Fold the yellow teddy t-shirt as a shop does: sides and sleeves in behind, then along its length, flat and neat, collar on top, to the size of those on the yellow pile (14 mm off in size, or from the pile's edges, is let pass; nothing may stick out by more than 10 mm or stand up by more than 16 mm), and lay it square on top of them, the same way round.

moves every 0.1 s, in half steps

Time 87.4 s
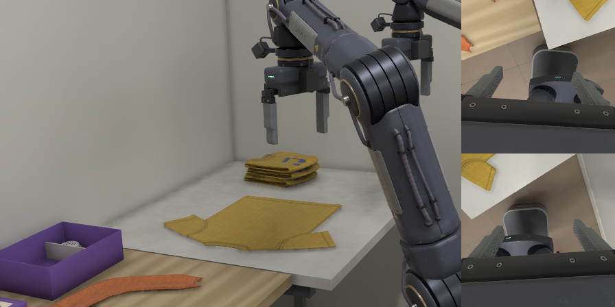C513 R590569657500600500579500561110e649541617 L526572591500600500579500561110e550539521

R501498498 L501498498
R501500498 L501500498
hold
Re505488499 Le499490497
Re508480498 Le500482496
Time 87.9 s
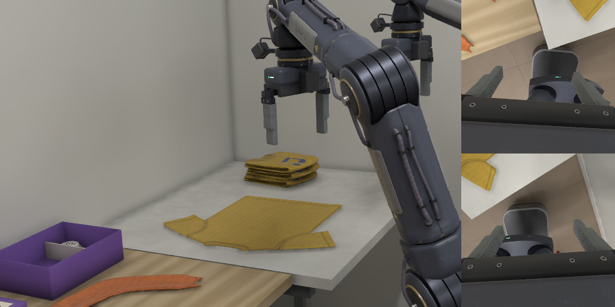C513 R589569657500600500579500561110e650541617 L526572591500600500579500561110e550539521

Re510476499 Le501478494
Re510476499 Le501476494
Re512470500 Le502472492
R503500499e513466498 Le501468491
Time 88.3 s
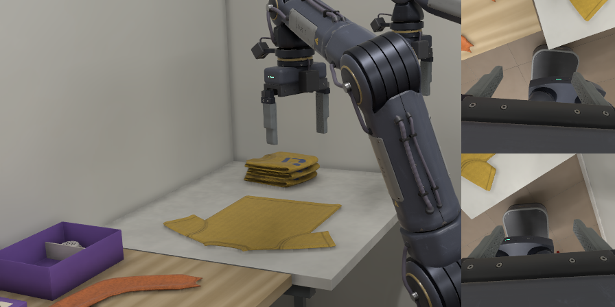C513 R589569657500600500579500561110e652535617 L526572591500600500579500561110e550533519

Re513462498 L503500499e501464491
Re513460498 Le502462492
Re510458499 Le501458494
R501500498e510458499 Le501458494
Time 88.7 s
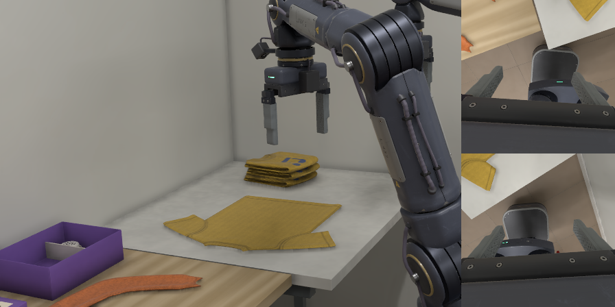C513 R590569657500600500579500561110e654527616 L526573591500600500579500561110e550526518

Re509456501 Le500456496
Re507456500 Le500456496
Re504456500 Le499458497
Re504458500 Le498458499
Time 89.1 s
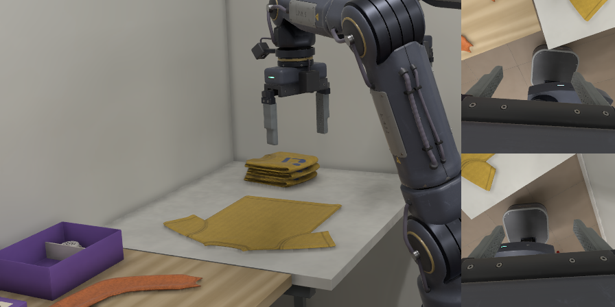C513 R590569657500600500579500561110e656518616 L526573591500600500579500561110e550516517

Re503458502 Le498458499
Re503458502 Le499458502
Re501458503 Le499456502
Re501458503 Le498456503
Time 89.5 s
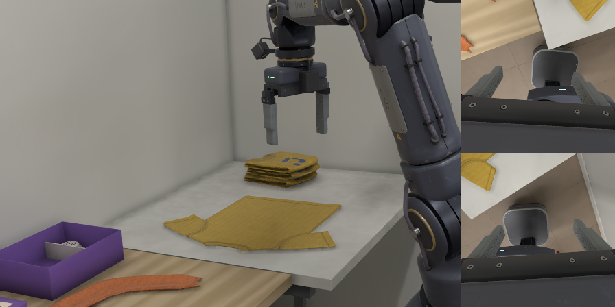C513 R590569657500600500579500561110e657509617 L526573591500600500579500561110e550508517

R501498498e498458503 Le497458505
Re498458503 Le497458505
Re498466503 Le497464505
R503498499e498472503 Le497472505
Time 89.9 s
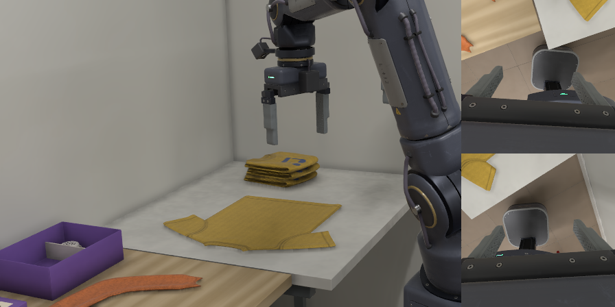C513 R589569657500600500579500561110e656501617 L526573591500600500579500561110e549499518

Re498478503 Le498478503
Re498482503 L501496498e498482503
Le498486503
R501496498 L501496498
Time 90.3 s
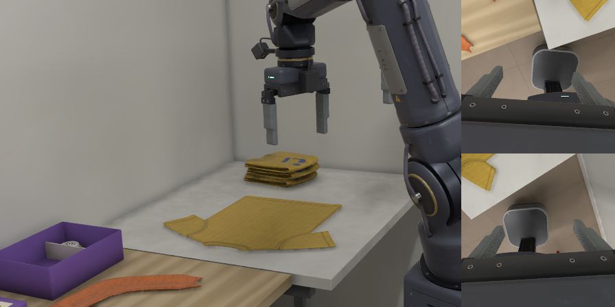C513 R590569657500600500579500561110e656497618 L526573591500600500579500561110e549495519

R501496498
hold
hold
hold
B503496503
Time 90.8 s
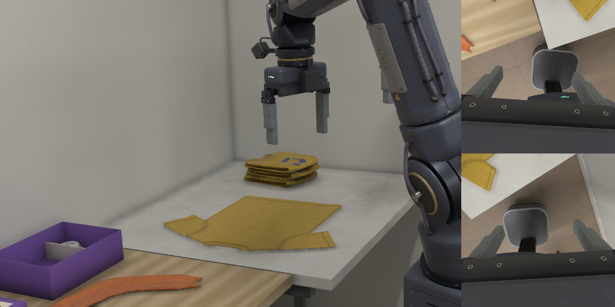C513 R590569657500600500579500561110e656496618 L526572591500600500579500561110e549495519

B507488510
B514478518
B520469525
B525461531
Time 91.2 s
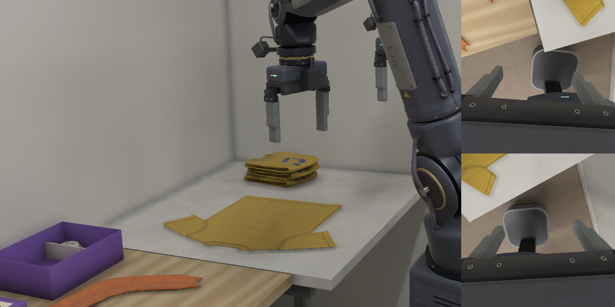C513 R587569666500600500576500565110e656496628 L527572596500600500576500565110e553495524

B529455537
B534449541
B537445545
B539442548
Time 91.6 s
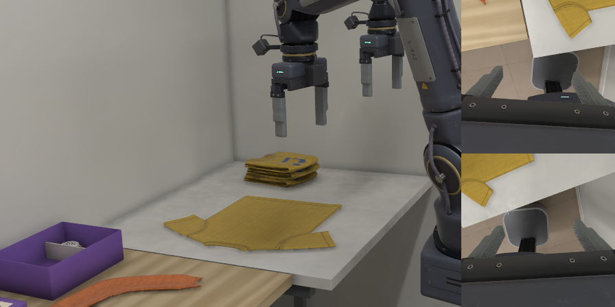C513 R580569685500600500567500574110e653496654 L529572608500600500567500574110e564495539

B539442549
B539443547
B537445545
B534448542
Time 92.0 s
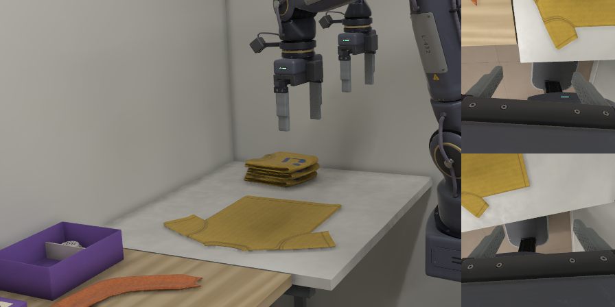C513 R570569705500600500557500582110e646496685 L529572622500600500557500582110e573495558

B530454537
B526461532
B520469525
B514477518
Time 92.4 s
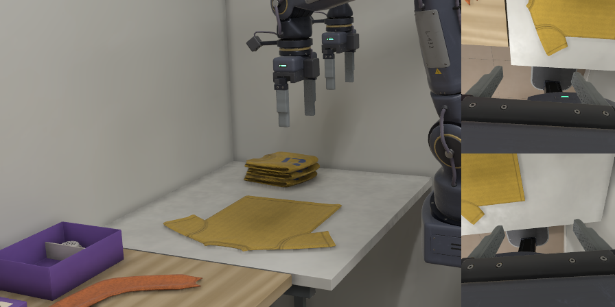C513 R562569717500600500549500587110e639496705 L529572631500600500549500587110e578495572

B508487511
hold
hold
hold
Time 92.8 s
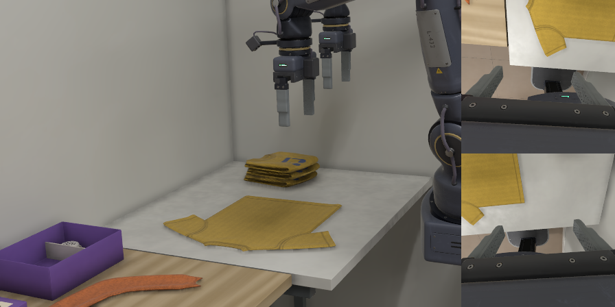C513 R560569718500600500548500588110e637496709 L529572631500600500548500588110e579495575

hold
hold
hold
hold
hold
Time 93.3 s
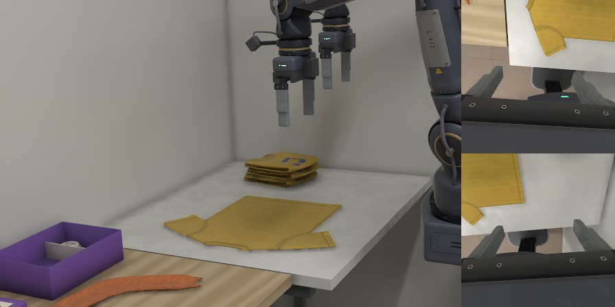C513 R560569718500600500548500588110e637496709 L529572632500600500548500588110e579495575

B507500500
B522500500
B537500500
B544500500
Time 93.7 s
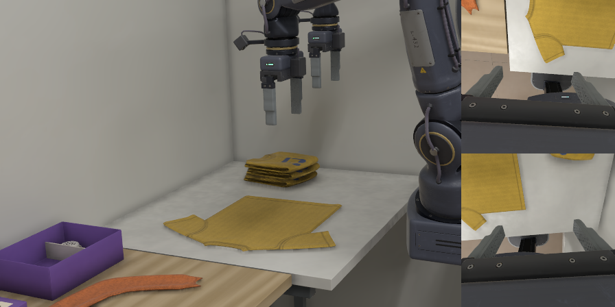C513 R552569723500600500548500588110e630496713 L520572636500600500548500588110e572495579

B539500500
B525500500
hold
hold
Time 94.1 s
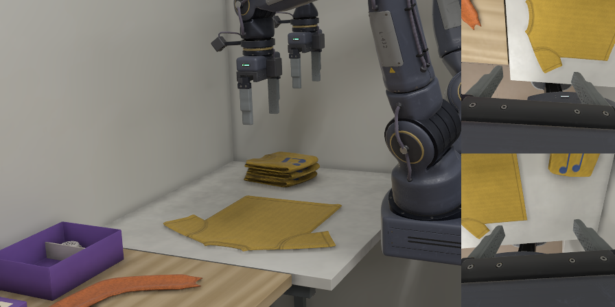C513 R544569727500600500548500588110e621496718 L512572641500600500548500588110e563495584

hold
hold
hold
hold
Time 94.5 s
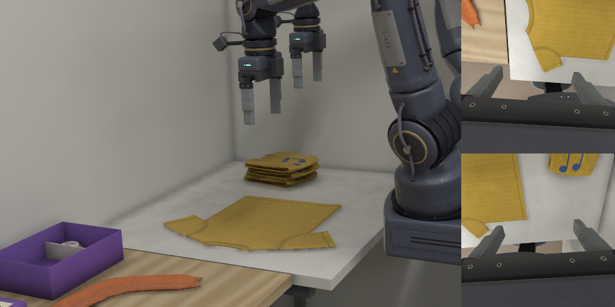C513 R544569727500600500548500588110e620496718 L512572641500600500548500588110e563495584

hold
hold
hold
hold
R502504497500506500500 L507506500500506500497
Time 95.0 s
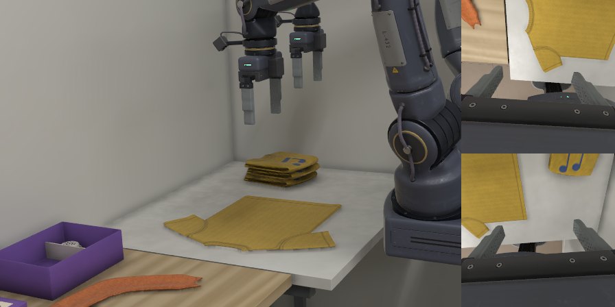C513 R544569727500600500548500587110e620496718 L512572641500600500548500588110e563495584

R504508493500514500500 L512514500500514500492
R504512489500524500500 L516520500500524500500
R506514485500530500500 L518524501500530500485
R507518483500536500500 L521530503500536500500
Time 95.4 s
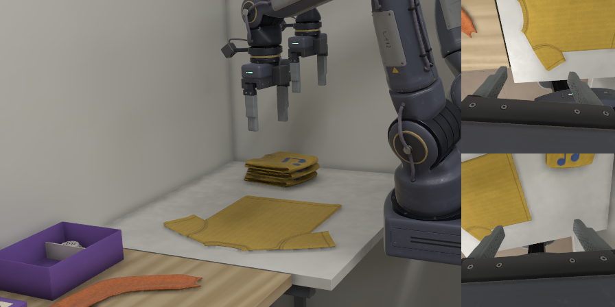C513 R544572725500600500564500577110e620496717 L515577641500600500563500577095e563495584

R506520482502538501500 L524534502500538500492
R506520482500538500500 L524534502502538501500
R506520482500538500500 L522532501502538501495
R506518485500536500500 L521530503500536500500
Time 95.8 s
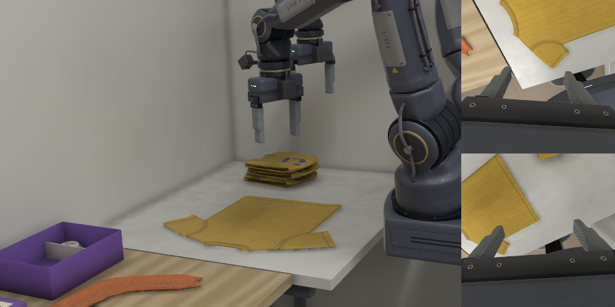C513 R545576721500600500582500557110e620496716 L520584642500600500582500557083e563495583

R505516487500534500500 L520528502500534500497
R504514489500528500500 L518524501500528500500
R504510489499520502500 L513516501500520500500
R504504493499510502500 L509508501500512500500
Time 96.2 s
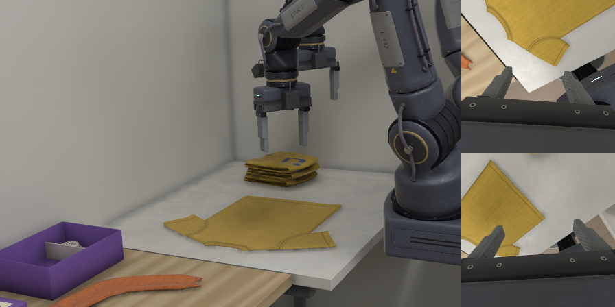C513 R546579719500600500591500541110e620496715 L523589642500600500591500541080e562495584

R504500498500504500500
hold
hold
R500498500
hold
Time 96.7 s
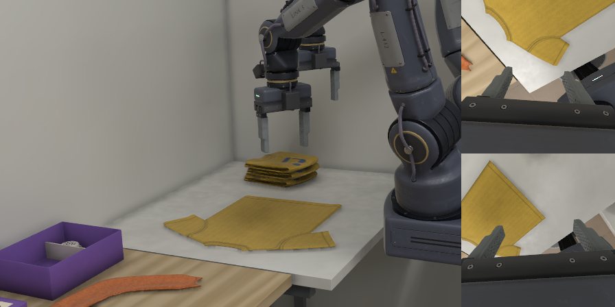C513 R546579719500600500592500540110e620496715 L523589642500600500592500540080e562495584

hold
L504498498
hold
L503498499
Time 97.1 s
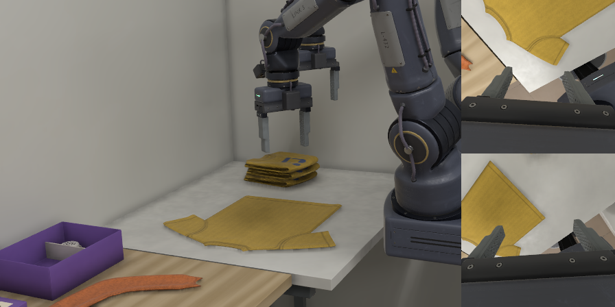C513 R546579719500600500592500540110e620496715 L523589642500600500592500540080e562495584

hold
hold
R507514492500508500492 L507510500500508500496
R508528486502518501482 L514522499499518502490
R511542481502526501500 L522532499499524502500
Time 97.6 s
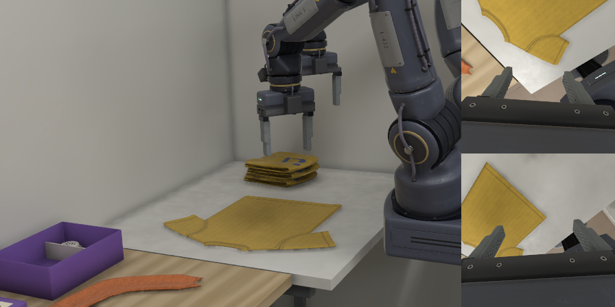C513 R546583717500600501595500533102e619495715 L524592642500600500595500532080e562495584

R511546476499530502470 L523538500500528500483
R512554475499532502500 L525542501500532500500
R513560473500534500485 L527546502500536500487
R514566471500536500500 L530550501500538500500
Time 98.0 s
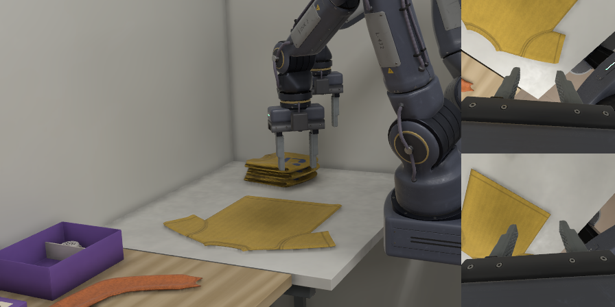C513 R549595712500600500600500509065e616496713 L530602642500600500600500509056e559495587

R514566471500538500488 L528554500500536500494
R513568473500536500500 L527556502502536501500
R513568473500536500490 L527556502502536501495
R513566477500534500500 L525554501500534500500
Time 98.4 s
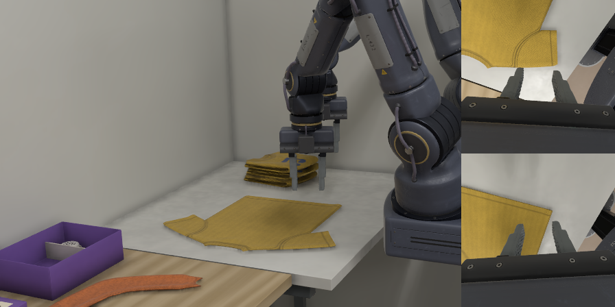C513 R551610707500600500598500482044e609497711 L535613642499600500599501483045e554497592

R511566476500530500494 L523556500500530500496
R509564480499526502500 L521554500500526500500
R510562483499524502496 L518552501500524500500
R507556488500520500500 L515548502500520500500
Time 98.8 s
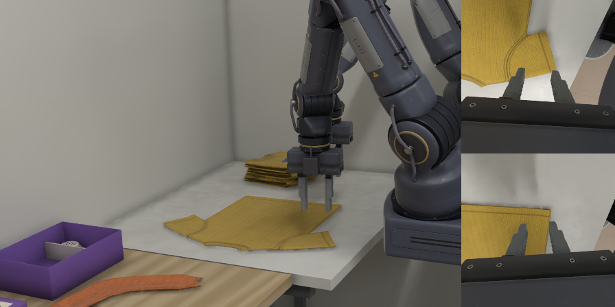C513 R553623703500600500593500464034e599500707 L539625643500600500593500464041e546500600

R506552490500516500500 L513546501500516500496
R505546491502514501500 L510540499500514500500
R507540492502512501497 L507534500502510501500
R504534493500508500500 L507530500502508501500
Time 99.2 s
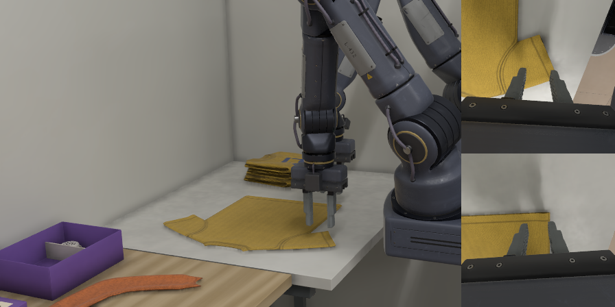C513 R554633701500600501589500455031e590504703 L540633643500600500590500456037e541503609

R503530495499506502500 L506528501500508500500
R502524497499504502500 L504522500
R504518498500504500500 L503516499500502500500
R501510498 L503508499
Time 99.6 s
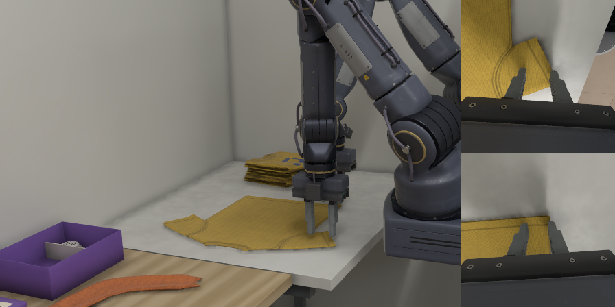C513 R554638700500600500588500452031e585507702 L541638643500600500588500453037e539506615

hold
hold
R502498501
L501500498
R502502501 L501506498500502500500
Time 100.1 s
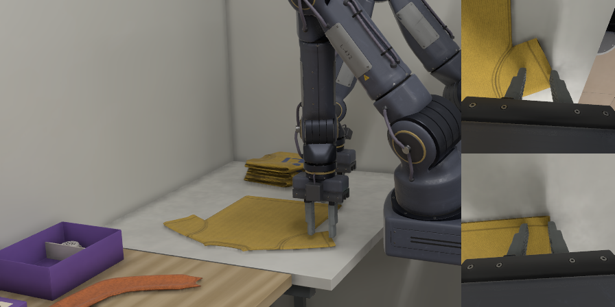C513 R554638701500600500588500452031e585508702 L541638643500600500588500453037e539506616

R500508500 L501510498
R500510500 L500510500
R500506500 L500508500
R502504501 L502506501
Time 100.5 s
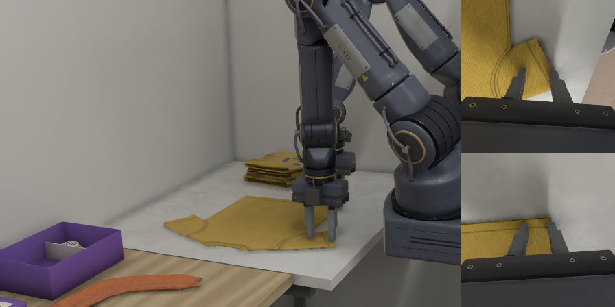C513 R553640701500600500588500452031e583509702 L541641643500600500588500453037e538507618

R502504501 L503504499
R503504499 L501504498
R501504498 L501504498500500500497
R501504498
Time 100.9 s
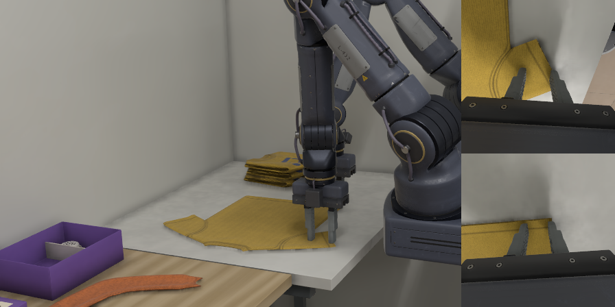C513 R553641701500600500588500452031e582510702 L541641643500600500588500452037e538508620

R502504501 L502502501
L502504501499500502496
L502502501499500502509
hold
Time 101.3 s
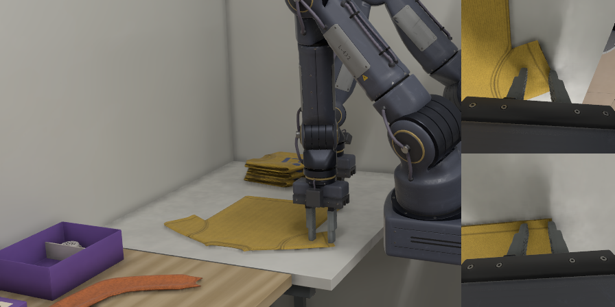C513 R553641701500600500588500452031e582510702 L541641643500600499588500453033e538508620

hold
hold
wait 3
R503502499500500500494 L501504498500500500494
L501502498
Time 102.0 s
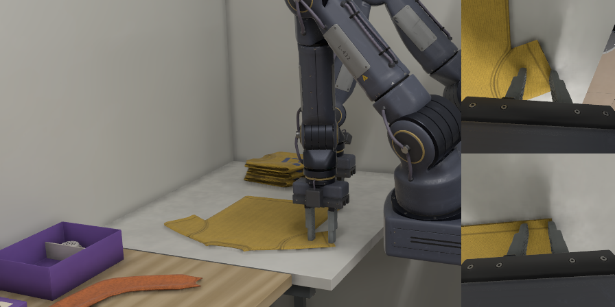C513 R553641701500600500588500452031e582510702 L541641643500600499588500452036e538508620

hold
hold
hold
R503504499
R500504500498500499496 L500504500502500501495
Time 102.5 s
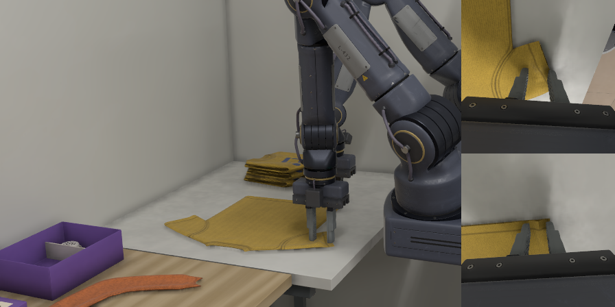C513 R553641701500600501588501453025e582510702 L541641643500600499588500452030e538508620

R499502502 L499504502
R499502502500500500495 L496502502500500500494
R497504501 L494502503
R497502501500500500496 L494502503500500500495
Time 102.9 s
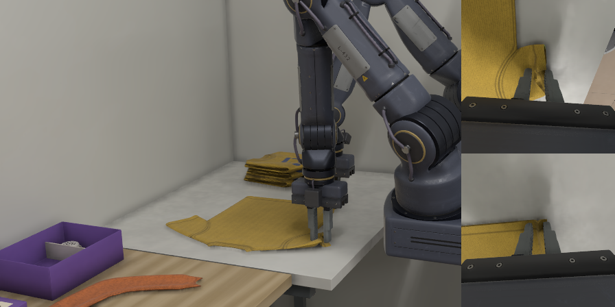C513 R553641701500600500588500453016e582510702 L540641643500600500588500452020e537508620

R496502502 L494502503
R498504503500500500497 L495504504500500500495
R498504503 L496502502
R498502503500500500497 L496502502502500501497
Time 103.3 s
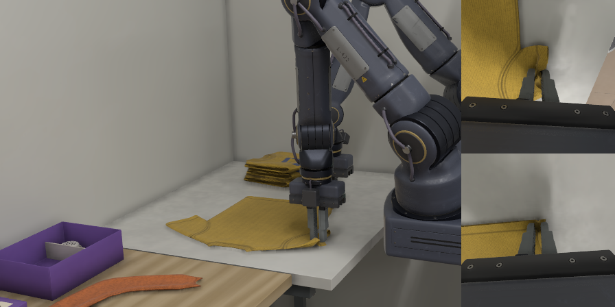C513 R552641701500600500588500453009e581510703 L539641644500600500588500452010e536509619

R495502504 L494502503
R496504502 L494502503500500500495
R496504502 L494504503
L496502502
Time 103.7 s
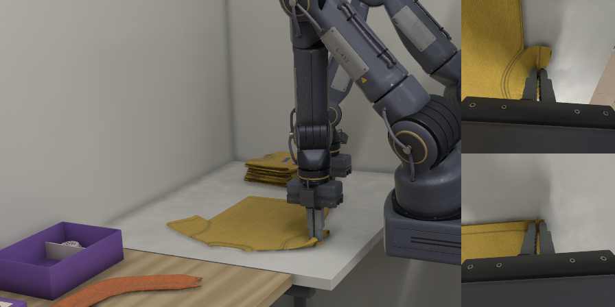C513 R551641702500600500588500453005e581511703 L538641644500600500588500452004e535509618

R499502502 L497502501
hold
R500504500
L500504500
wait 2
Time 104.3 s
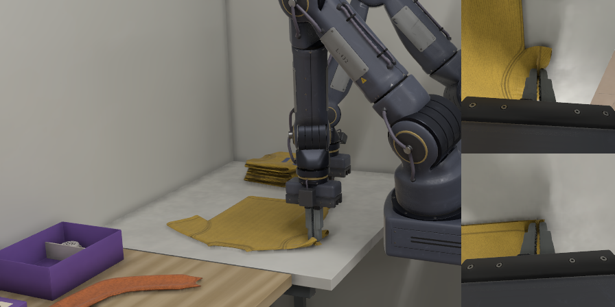C513 R551641702500600500588500453005e581511703 L537641645500600500588500453004e535509618

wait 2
R500500500498500499500 L499494502
R499498502498500496500 L496486502498500499500
R499494502498500496500 L494480503
R500492500498500496500 L494478503498500496500
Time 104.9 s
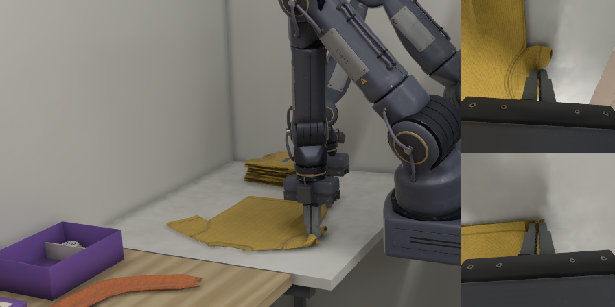C513 R550641702502600499588498453004e581511705 L536639645501600499588499453003e535508615

R500492500496500495500 L493476505497500494500
R497492501497500494500 L490476506497500494500
R496492502495500493500 L489476507495500493500
R497492501496500491500 L486476508496500491500
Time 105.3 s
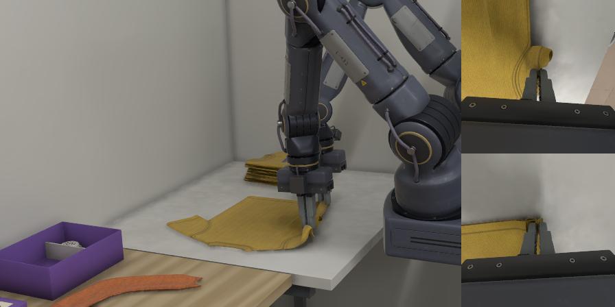C513 R549639703506600496588493453004e582511707 L534634646506600497588493453003e534508609

R496492502494500490500 L482478511494500490500
R496492502494500487500 L481478510493500489500
R495492504492500486500 L476478514492500486500
R494492503491500483500 L472478516491500483500
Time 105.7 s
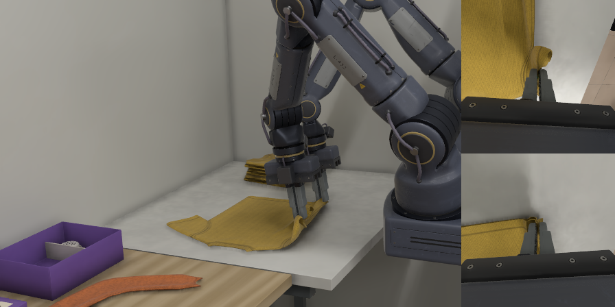C513 R548638703515599492587483453004e581513711 L529629649514599492587484453003e531510606

R495494504489500482500 L469480517490500481500
R494494503490500481500 L467480518490500481500
R494494503490500481500 L468486516490500481500
R494496503489500480500 L468490516490502481500
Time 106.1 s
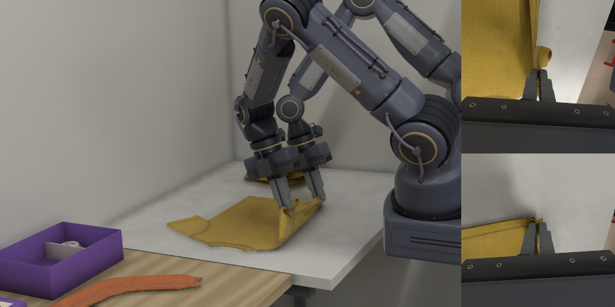C513 R547637704528595485583468455004e577518714 L522626653528595485584469455003e526516608

R493498505489500480500 L468498519490500481500
R493500505490500481500 L469504517490500481500
R494500503490500481500 L469510517489500480500
R495500504489500482500 L470512515488500481500
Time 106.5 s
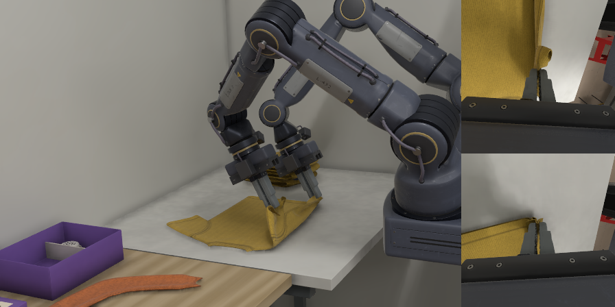C513 R545636705541588477578453458004e572525717 L516626656541588478578453458003e519525614

R495502504489500482500 L470516515489500482500
R495502504491500483500 L473516515491500483500
R496502502493500484500 L477518512492500486500
R497500501492500486500 L480516511494500487500
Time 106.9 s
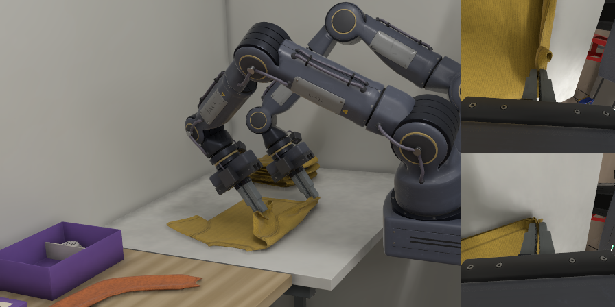C513 R543637706552581472571441462004e567533718 L509630660552581472571441462003e513537621

R497500501494500487500 L483516509494500490500
R496502502494500490500 L486516508494500490500
R499504502496500491500 L489516507496500491500
R499504502495500493500 L489518507495500493500
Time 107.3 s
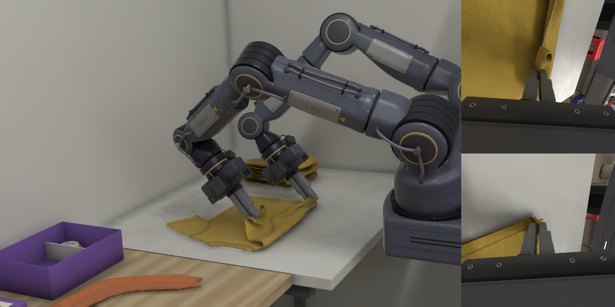C513 R542637706558575468566434465004e564539719 L506633662558575469566434464003e511546626

R499502502497500494500 L491518504495500493500
R500502500497500494500 L494518503497500494500
R500502500 L495516504499500495500
R500502500498500496500 L496514502498500496500
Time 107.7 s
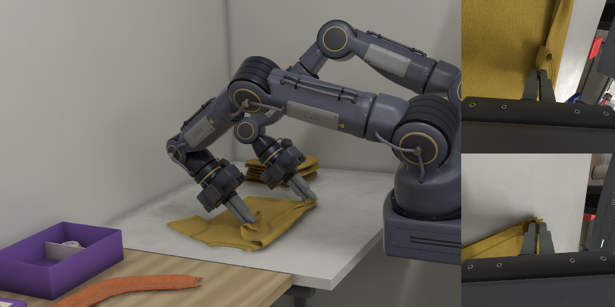C513 R542638707561571466563430466004e563542719 L504637663561572467563430466003e510554629

L499508502
hold
hold
hold
hold
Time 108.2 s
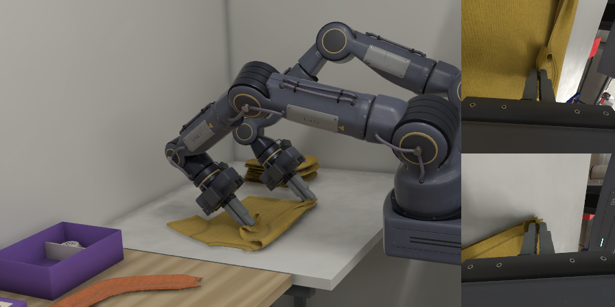C513 R542638707562571466562429467004e562543720 L503638663562571466563430466003e509556631

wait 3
R505498499 L504496498
R506496497500500500505 L504494498500500500510
R506494497 L506494497501500498507
R506494497500500500510 L506494497501500498513
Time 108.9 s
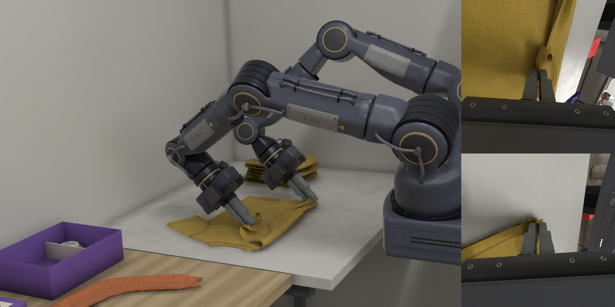C513 R542638706562571466562429467008e563542720 L504638663562571467562429466009e509555630

R505494499 L506494497
R505494499502500501505 L506492497500500500509
R505494499 L506492497
R506494497500500500506 L506494497499500502516
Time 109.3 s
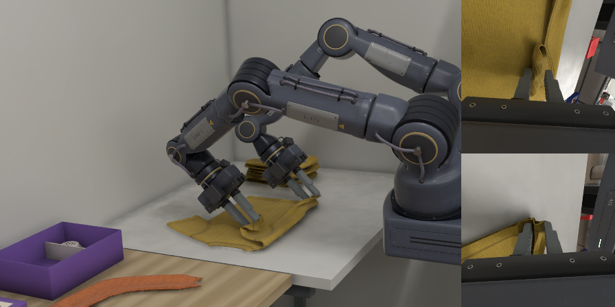C513 R543637706562571466562430466019e563541719 L505636662563571467562429466022e509553629

R506496497 L506494497
R505496499500500500505 L505494499500500500506
R503496499 L505496499
hold
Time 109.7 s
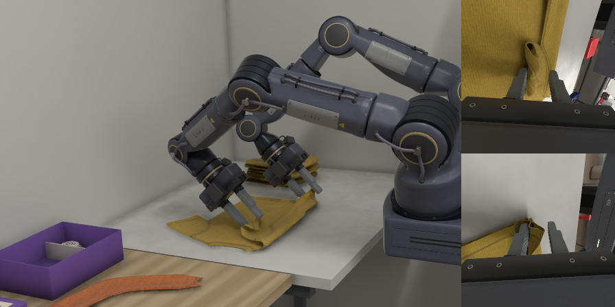C513 R544636706562571466562429466030e564540719 L506636662562571467562429466034e510552629

hold
hold
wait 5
R499498502 L501498498503500506504
R494498503501498503500 L501498498507500516510
